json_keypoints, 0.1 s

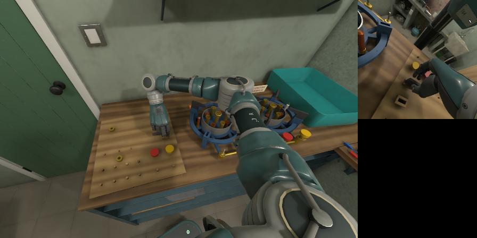R 495 -161 74, 0 0 -100, -97 23 0, 19, tips 15 29 124, 24 64 126, 7 64 125, -10 40 66, -21 39 60. Base. Head -28 48. Camera 123 -40 581, 59 -31 -75, -47 -88 0
{"arm": {"points": [495.3, -161.3, 193.7, 514.1, -165.6, 73.6, 475.8, -156.6, 73.8], "thumb": [15.1, 29.5, 124.4], "index": [24.2, 63.5, 125.7], "middle": [6.6, 64.1, 125.0], "ring": [-9.7, 39.9, 65.8], "little": [-21.0, 39.4, 59.6]}, "base": [0.0, 0.0, 0.000], "head": [-0.488, 0.838]}

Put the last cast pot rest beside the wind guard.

{"arm": {"points": [495.1, -160.8, 173.7, 510.2, -164.2, 53.7, 479.5, -157.1, 53.7], "thumb": [15.1, 33.9, 124.3], "index": [24.2, 57.7, 125.7], "middle": [6.6, 60.2, 125.0], "ring": [-9.7, 39.8, 65.7], "little": [-20.7, 39.5, 59.7]}}
